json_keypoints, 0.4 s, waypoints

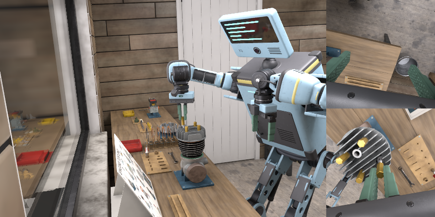R 497 -176 307, 0 1 -100, 73 -68 0, 12. L 389 205 302, 0 -1 -100, 34 94 -1, 110. Base. Camera 1253 959 672, -49 -84 -23, -86 51 -6
{"right": {"points": [497.5, -177.0, 427.5, 485.6, -165.4, 307.5, 509.2, -187.4, 307.4]}, "left": {"points": [389.8, 206.1, 421.6, 411.3, 265.8, 300.8, 367.5, 143.4, 302.5]}, "base": [0.0, 0.0, 0.000]}

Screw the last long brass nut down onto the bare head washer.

{"right": {"points": [496.8, -177.3, 418.8, 488.8, -169.8, 298.9, 504.0, -183.4, 298.8]}, "left": {"points": [389.8, 206.2, 421.7, 411.3, 265.9, 300.8, 367.5, 143.5, 302.5]}, "base": [-0.3, -0.1, 0.000]}
